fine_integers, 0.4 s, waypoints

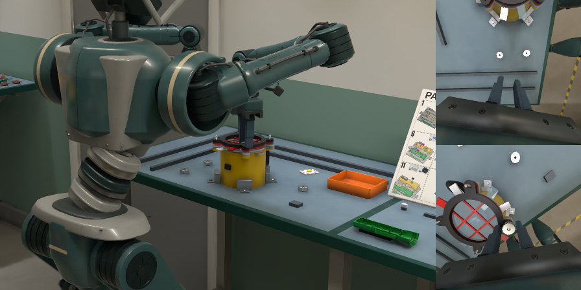R 369 -99 138, 0 0 -100, -50 -87 0, 32. L 443 154 176, 0 1 -100, -96 29 0, 22. Base. Camera -1089 -1207 659, 74 61 -28, 64 -77 1
36944,-9924,13820,-30348,8088,-71,3207,44336,15397,17631,-18645,25230,79,2221,0,0,0

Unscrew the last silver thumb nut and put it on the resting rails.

36915,-10000,13787,-28488,13127,72,2207,44352,15327,17589,-18560,25300,82,2221,8,-11,2
